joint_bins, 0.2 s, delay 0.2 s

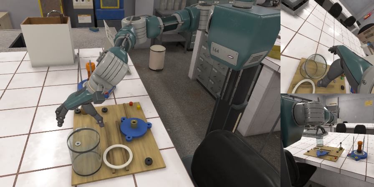R joints 84 9 -89 64 48 -86 87, 699 8 202, -1 -1 -100, 86 -50 0, 96, tips 15 -19 119, 21 112 121, 4 113 122, -12 113 118, -28 111 98. Torso joints 809. Base. Camera 785 510 644, -43 -72 -55, -87 49 4

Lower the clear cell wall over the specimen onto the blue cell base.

127 127 128 126 127 129 128 255 128 128 128 128 128 128 128 128 128 128 128 128 128 128 128 128 128 128 128
